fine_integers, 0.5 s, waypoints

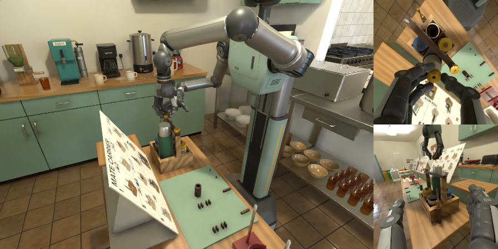R 449 -199 188, 50 87 -3, 87 -50 -1, 126, tips 0 -75 145, 23 74 147, 0 74 147, -23 74 147. L 582 37 291, -1 1 -100, -63 77 1, 23, tips 0 18 145, 23 -10 145, 0 -23 148, -23 -10 144. Base. Camera 851 810 682, -38 -79 -48, -90 43 0
44857,-19880,18790,-16125,-9241,-15591,12610,0,-7531,14509,2303,7363,14674,0,7364,14674,-2303,7364,14674,58215,3660,29101,10541,-29545,-159,2268,0,1766,14474,2303,-1040,14473,0,-2272,14781,-2303,-1035,14415,0,0,0

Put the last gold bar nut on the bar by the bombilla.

44842,-19899,18785,-16133,-9246,-15587,12610,0,-7528,14510,2303,7360,14675,0,7360,14675,-2303,7360,14675,55183,-7728,28506,18275,-25408,-179,792,0,1066,14274,2303,-1139,14473,0,-822,14275,-2303,-1234,14504,7,-3,-1
